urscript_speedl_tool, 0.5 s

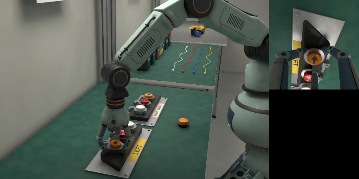R -56 525 877, 0 100 0, -83 0 56, 51, tips 0 -32 146, 28 16 146, -30 19 146. Base. Camera 1368, 1 34 94, 100 -1 0

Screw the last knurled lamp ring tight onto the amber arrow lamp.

speedl(in_tool([-0.001, 0.000, -0.005, 0.00, 0.00, 0.00]), a=5)
rq_move(151)
set_thumb([0.000, -0.064, 0.023])
set_index([0.083, 0.030, 0.039])
set_middle([-0.072, 0.058, 0.039])
set_base([0.000, 0.000, 0.000])
